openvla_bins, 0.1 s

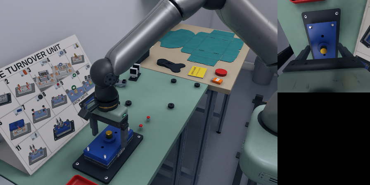R -91 137 787, -1 84 54, -88 -27 40, 96. Base. Camera 1467, 1 -84 -54

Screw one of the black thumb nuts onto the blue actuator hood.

129 114 125 128 127 127 222 128 128 128
